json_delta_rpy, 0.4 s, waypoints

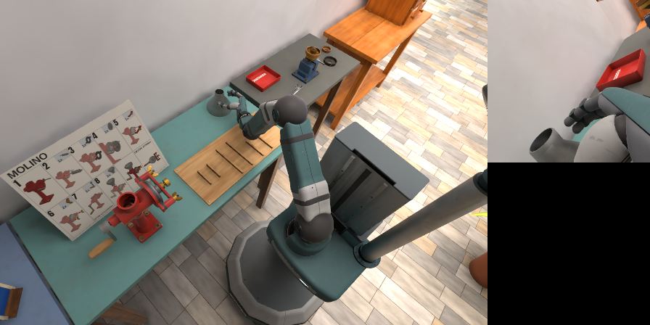R -114 -670 76, 34 -93 -17, -94 -34 0, 68, tips 15 5 124, 21 88 126, 4 88 125. Base. Camera 463 49 944, -41 -38 -83, -77 63 9

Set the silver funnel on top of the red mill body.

{"arm": {"position": {"x": 3.0, "y": -29.0, "z": -7.0}, "rotation": {"roll": 0.5, "pitch": 0.6, "yaw": 0.6}, "grip": 0.59, "thumb": {"thumb_x": 0.0, "thumb_y": 7.0, "thumb_z": 0.0}, "index": {"index_x": 0.0, "index_y": -4.0, "index_z": 0.0}, "middle": {"middle_x": 0.0, "middle_y": -5.0, "middle_z": 0.0}}, "base": {"forward": -0.1, "left": 0.0, "turn_left": 0.0}}
